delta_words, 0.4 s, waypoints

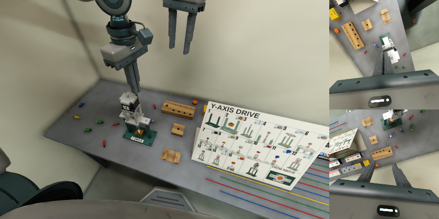R 56 211 490, -1 100 -1, -73 0 69, 60. L -105 296 343, 0 100 0, -52 0 -85, 3. Base. Head 9 50. Camera 1398, 0 77 64, 100 0 0

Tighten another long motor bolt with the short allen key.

R right 0 L down 3 cw 6 close 3 B500500500 E500499
